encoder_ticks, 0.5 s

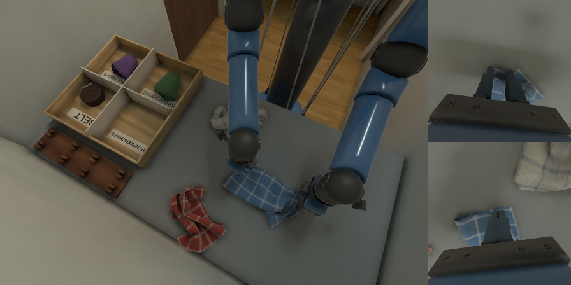R joints -28 18 59 2 -81 -56, 461 -3 30, -7 -1 -100, -99 10 7, 2. L joints 2 6 77 0 -83 -92, 466 227 37, 0 0 -100, 100 0 0, 27. Torso joints 787. Base. Camera 665 47 731, -31 -22 -93, -49 87 -4
1726,2256,2722,2068,1123,1409,2,2067,2118,2926,2047,1098,1003,27,787,0,0,2048

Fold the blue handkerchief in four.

1726,2257,2721,2068,1123,1409,0,2063,2124,2897,2047,1121,927,27,787,0,0,2048
